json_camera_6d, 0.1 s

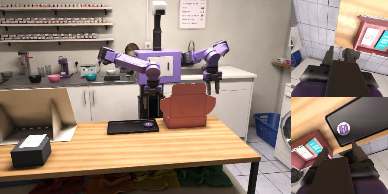R 44 54 1277, 2 95 30, -99 -2 14, 79. L 396 -28 1324, 14 95 30, -98 16 -7, 38. Base. Camera 1384, -1 -96 -28
{"right": {"position": [0.044, 0.054, 1.277], "rotation": [-0.140, 0.298, -0.944, -0.990, -0.023, 0.140], "gripper": 0.079}, "left": {"position": [0.396, -0.028, 1.324], "rotation": [0.118, 0.282, -0.952, -0.984, 0.164, -0.073], "gripper": 0.038}, "base": [0.000, 0.000, 0.000]}

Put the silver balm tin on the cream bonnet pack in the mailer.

{"right": {"position": [0.039, 0.060, 1.274], "rotation": [-0.243, 0.294, -0.924, -0.970, -0.052, 0.238], "gripper": 0.079}, "left": {"position": [0.397, -0.028, 1.325], "rotation": [0.118, 0.281, -0.953, -0.984, 0.164, -0.073], "gripper": 0.038}, "base": [0.000, 0.000, 0.000]}
